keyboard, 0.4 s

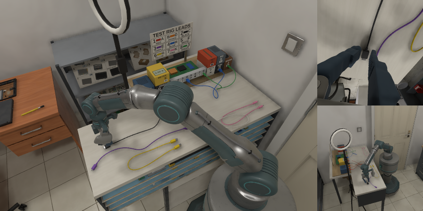R -294 834 539, 4 99 -13, 49 -13 -86, 24. Base. Camera 873, -4 73 68, 100 6 0

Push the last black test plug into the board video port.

> d1 f21 s1 k1 q1 l1
